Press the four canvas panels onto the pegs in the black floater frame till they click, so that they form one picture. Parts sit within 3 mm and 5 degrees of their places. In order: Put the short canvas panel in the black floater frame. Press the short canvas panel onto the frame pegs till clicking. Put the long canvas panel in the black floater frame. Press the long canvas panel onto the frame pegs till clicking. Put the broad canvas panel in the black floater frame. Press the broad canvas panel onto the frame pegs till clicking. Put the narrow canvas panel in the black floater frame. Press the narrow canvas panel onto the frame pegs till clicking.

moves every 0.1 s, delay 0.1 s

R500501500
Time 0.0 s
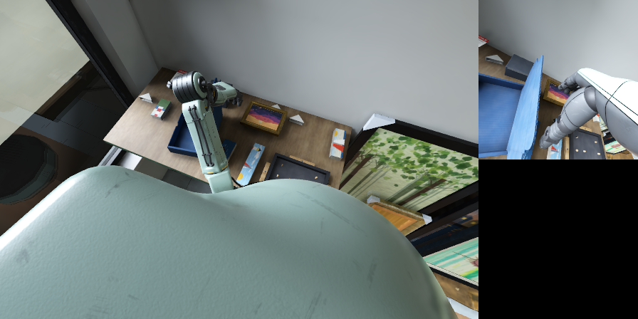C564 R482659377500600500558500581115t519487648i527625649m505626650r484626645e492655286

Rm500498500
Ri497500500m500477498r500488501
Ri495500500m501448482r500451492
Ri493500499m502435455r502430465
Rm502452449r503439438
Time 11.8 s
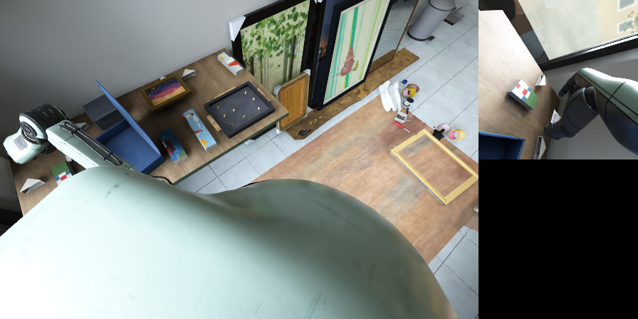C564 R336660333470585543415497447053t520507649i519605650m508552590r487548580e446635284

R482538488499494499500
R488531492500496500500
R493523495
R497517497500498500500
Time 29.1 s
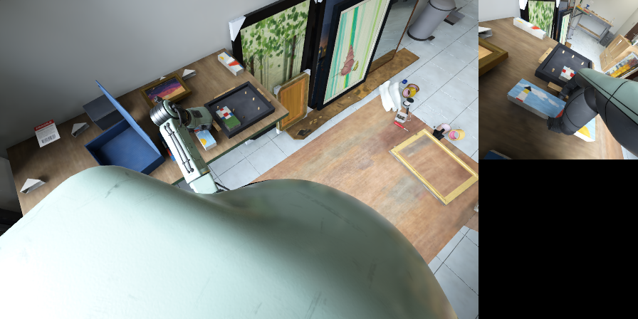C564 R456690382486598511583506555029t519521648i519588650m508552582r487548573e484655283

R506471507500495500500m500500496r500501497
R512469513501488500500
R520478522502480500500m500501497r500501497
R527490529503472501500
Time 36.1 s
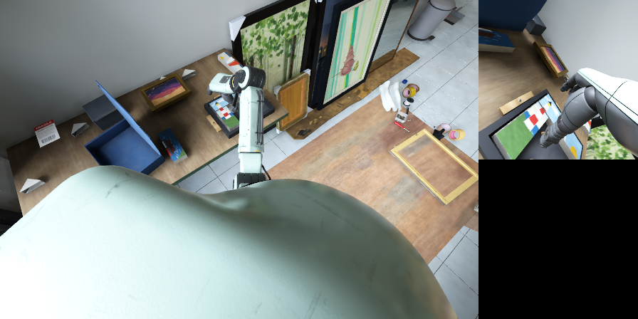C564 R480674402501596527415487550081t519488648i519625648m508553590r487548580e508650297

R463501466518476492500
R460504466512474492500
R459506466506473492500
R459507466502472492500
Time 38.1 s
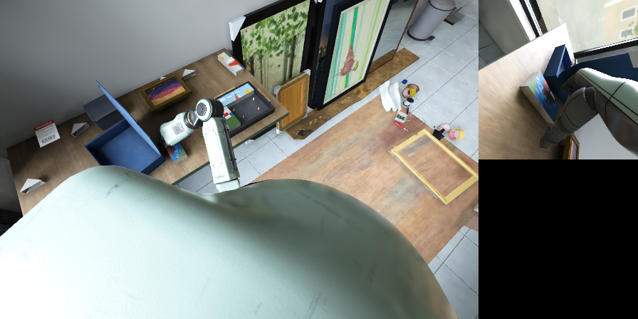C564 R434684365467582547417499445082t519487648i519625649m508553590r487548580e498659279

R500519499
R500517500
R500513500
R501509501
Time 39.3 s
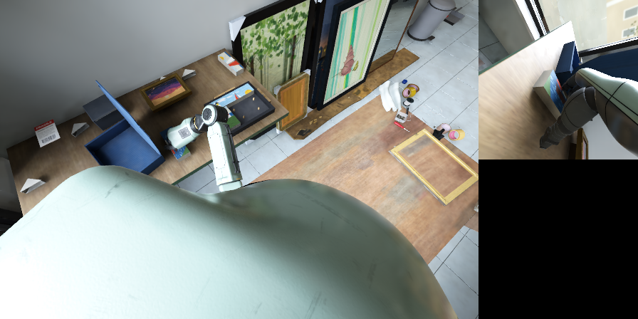C564 R438693367468582547417499445082t519487648i519625648m508553590r487548580e499659278

R502501502i501500500
R501501501
Ri501500500
hold
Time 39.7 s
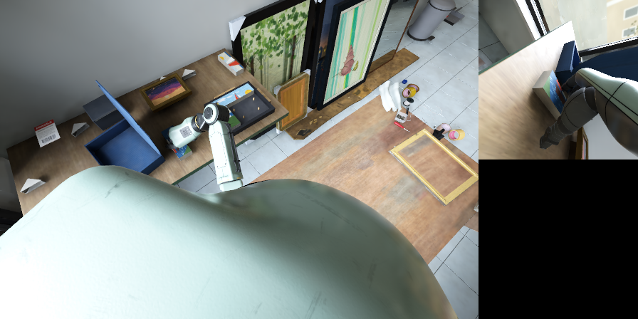C564 R439693368468582547417499445082t519487648i520624649m508553590r487548580e499659279

hold
hold
hold
Ri500503499
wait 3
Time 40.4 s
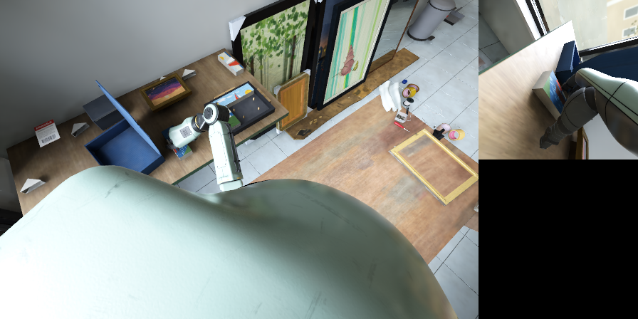C564 R439693368468582547417499445083t519487648i520626648m508553590r487548580e499659279

R499501499500499500500t500505501i499498500
R497501498t500509501i499495501
R496501498500499500500i499495502
R496501498500498500500t500505500i500501500
R496501498t500505500
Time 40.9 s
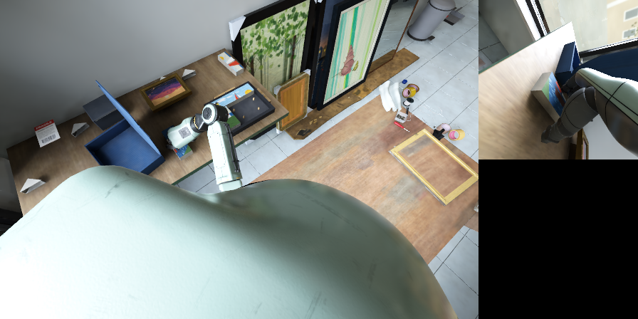C564 R437693367467582547418499443070t520496649i519619650m508553590r487548580e499659279

R496501498500499500500t500505500
R497501498500498500500t500505500
R497501498t500505500
R496501498500499501500t500505500
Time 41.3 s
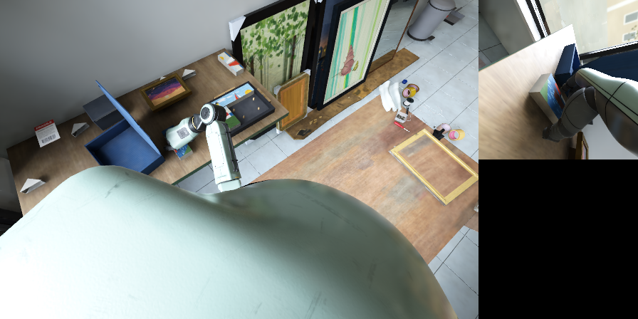C564 R436693366466582546419499441066t520502649i519621650m508553590r487548580e499659279

R496501497500498500500t500505500
R496501497t500505500
R496501498500499500500t500505500
Rt500504500
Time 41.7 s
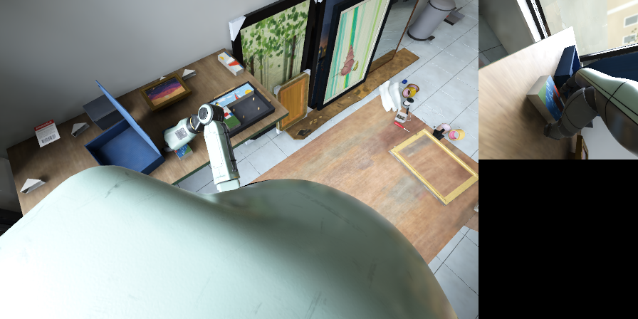C564 R434693365465582545420499440060t520507649i519621650m508553590r487548580e498659279

R498501499500499500500t500504500
Rt500504500
hold
Rt500503500
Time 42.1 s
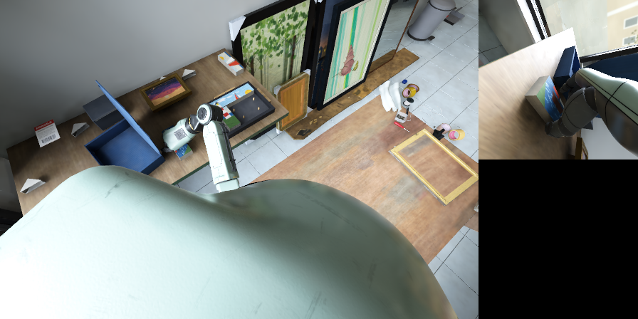C564 R433693364464582545421499439055t520513649i519621650m508553590r487548580e498658279

Rt500503500
hold
Rt500503500
hold
Rt500502500
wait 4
Rt500497500i500499500
Rt500501500i500495501m500500499r500500499
Rt500506499i500491502m500499496r500500496
Rt500509499i500490502
Rt500497500i500499499m500500501r500500501
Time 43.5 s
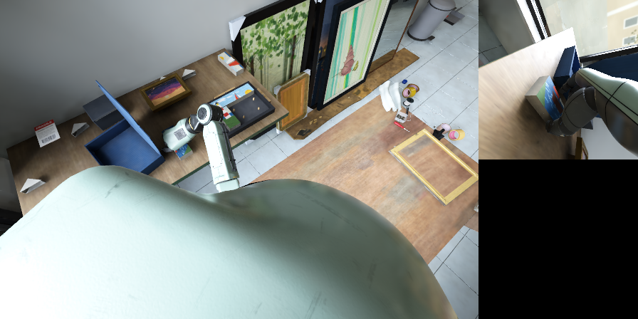C564 R433693364464582545421499439049t520517649i519617651m508552588r487548579e498658279

Ri500501499
Ri500502499
Ri500497499
hold
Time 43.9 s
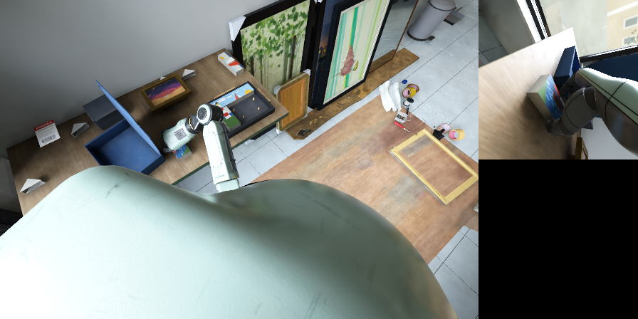C564 R433693364464582545421499439048t520514649i520611650m508552589r487548579e498658279

Ri500497500
Rt500499500i500495500
Ri500494500
hold
Rt500499500i500495500
Ri500494500
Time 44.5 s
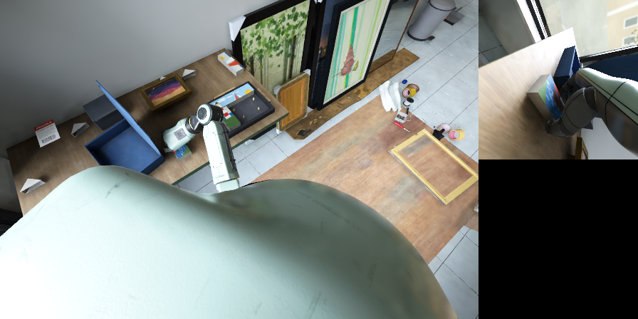C564 R433693364464582545421499439046t520514649i520605650m508552589r487548579e498658279

Ri500494500
Ri500495500
Ri500495500
Rt500502500i500498500
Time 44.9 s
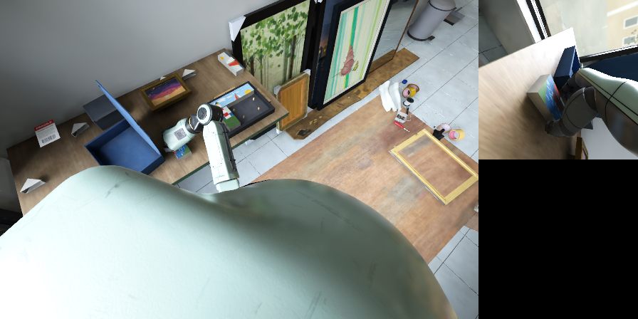C564 R433693364464582545421499439044t520513649i520599650m508552589r487548579e498658279

Rt500506500i500495500m500500499r500500499
Rt500510500i501493500m500500496r500500496
Rt500509500i501492500
Rt500511499i501490499m500500496r500500496
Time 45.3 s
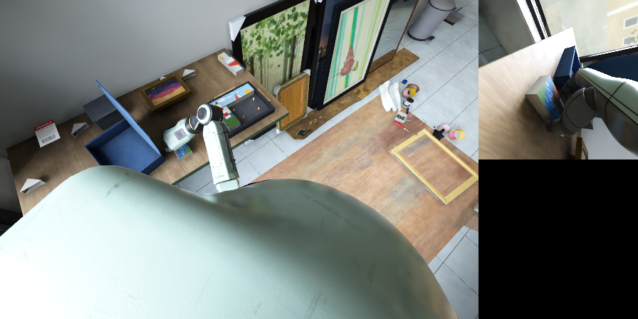C564 R433693364464582545421499439037t520517649i520594650m508553588r487548578e498658279

Ri501490499m500500496r500500497
Ri501489499m500500496r500500497
Rt501510499m500500496r500501497
Rm500500496r500501497
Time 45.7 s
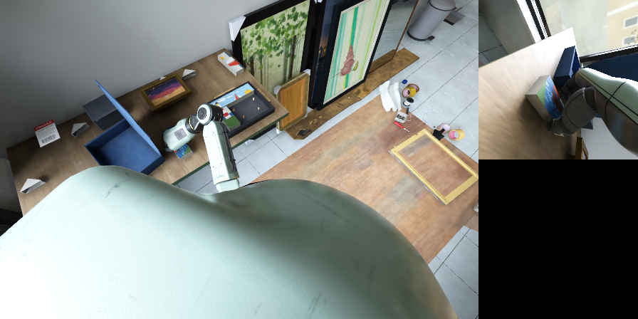C564 R433693364464582545421499439035t520519649i520593650m508553582r487548573e498658279

Rr500501497
Rm500500497r500501497
hold
R500500500m500501498r500501498
R500496500
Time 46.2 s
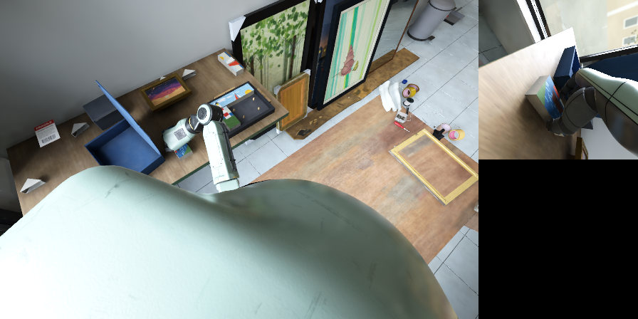C564 R433693364464582545421499439035t520519649i520593650m508553577r487550569e498658279

R500490500
R501483501
R504476502500502501500
R512470505500507500500
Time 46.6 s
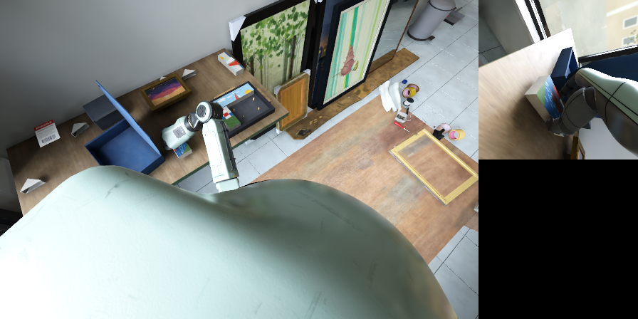C564 R433688364464582545421499439036t520519649i520593650m508554576r487551568e498658280

R523473511500514500500
R536483518500522500500
R547493523500527500500
R550498525500530500500
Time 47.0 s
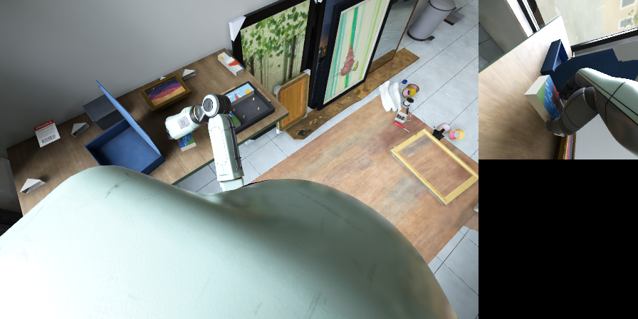C564 R444677370475582551410499457036t520519649i520593650m508554576r487551568e500659279

R550501526501531500500
R551502526501531499500
R551501526501531499500
R551501526501531499500
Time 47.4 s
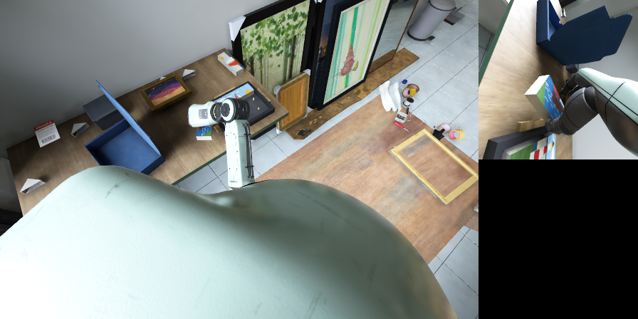C564 R467677381500582557400499501036t520519649i520593650m508554576r487551568e505661274

R551501527500530499500
R551501528501530499500
R549502527501530499500
R545503525501528499500
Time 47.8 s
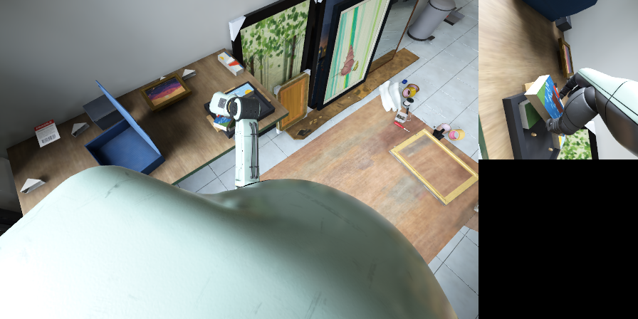C564 R491677393525582551411499546036t520519649i520593650m508554576r487551568e507661274

R538503522501524499500
R531506517501519499500
R523508513501514499500
R514510508500509499500
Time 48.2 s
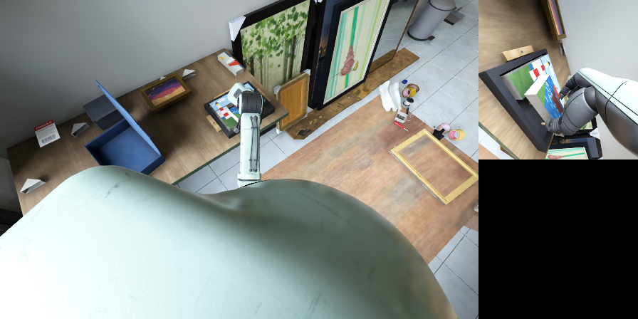C564 R509678402542582538434499575035t520519649i520593650m508554576r487551568e508659279

R507510504500504499500
R503507502
R501504501501501499500
R500503500
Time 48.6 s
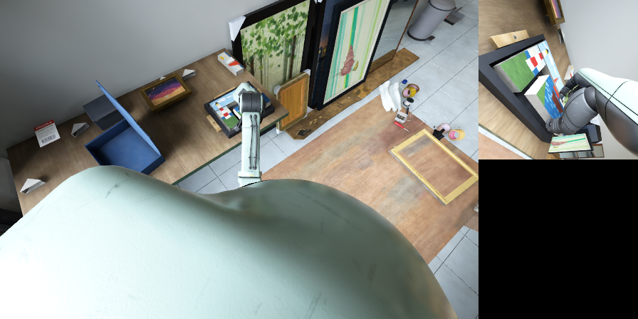C564 R514681404545582535440499580035t520519649i520593650m508554576r487551568e508658281

hold
hold
hold
R498503499499499500500
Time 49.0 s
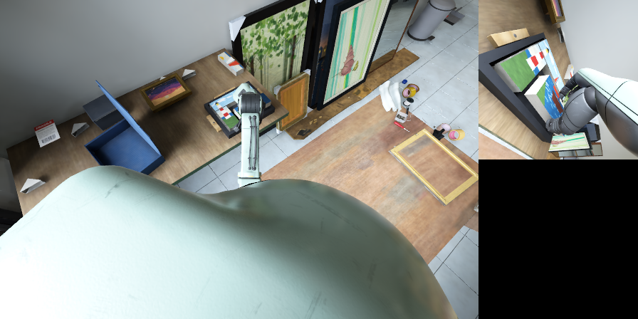C564 R514682405546582535441499581035t520519649i520593650m508554576r487551568e508659280

R497505499
R498508500
R499511500
R500511500
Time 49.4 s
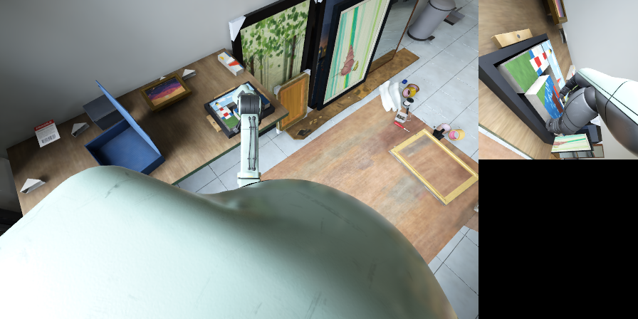C564 R513684404546582534440500580035t520519649i520593650m508554576r487551568e507659280

R500509500
R500508499
R500506499
R500504500
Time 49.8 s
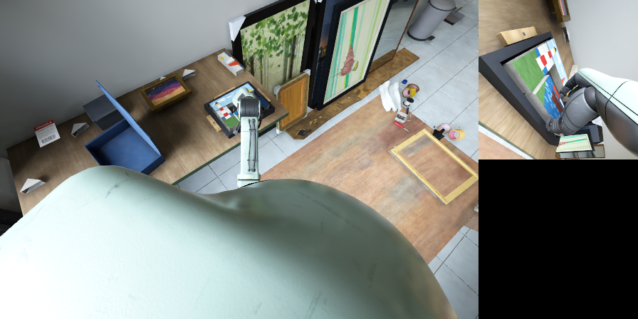C564 R513688404546582534440500580035t520519649i520593650m508554576r487551568e507659279

R500503500
R500502500
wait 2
Rt500505499i500495499
R500500500500500500500t501500500i500499500
R500499500t500499500i500501500
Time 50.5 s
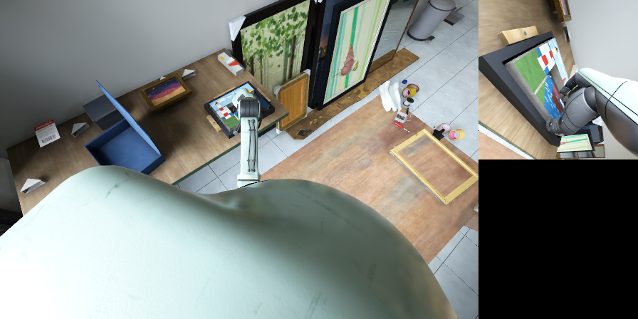C564 R513689404546582534440500580036t519519649i520593650m508554576r487551568e507659279

R500498500
R501494499t499499500i500501500
R502490498t500499500i500501500
R506491493499502499500t500495500i500505500m500500501r500500501
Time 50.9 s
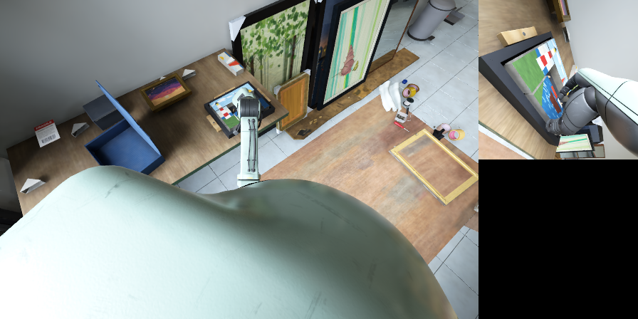C564 R513687404546582534440500580038t520517649i520595650m508554576r487551568e507659279

R510494488498503499500m500499506r500498506
R512498485498503499500m500500507r500499506
R512502484498503498500m500500507r500499507
R508506489498503498500m500500507r500499506
